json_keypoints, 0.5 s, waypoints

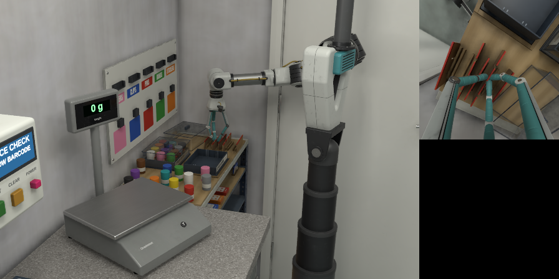R 629 -277 49, 0 0 -100, 95 30 0, 4, tips 0 -10 200, 6 4 200, -7 5 200. Base. Camera -602 1605 878, 52 -78 -35, -83 -56 0
{"arm": {"points": [629.1, -276.9, 169.3, 617.4, -280.3, 49.3, 640.6, -273.0, 49.3], "thumb": [0.0, -9.6, 200.3], "index": [5.9, 4.1, 200.2], "middle": [-7.5, 4.6, 200.2]}, "base": [0.0, 0.0, 0.000]}

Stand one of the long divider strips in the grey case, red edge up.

{"arm": {"points": [627.3, -265.8, 209.3, 610.2, -271.1, 89.3, 644.8, -260.1, 89.4], "thumb": [0.0, 9.3, 192.8], "index": [-15.3, -9.2, 189.1], "middle": [13.7, -8.0, 189.9]}, "base": [0.1, 0.1, 0.000]}
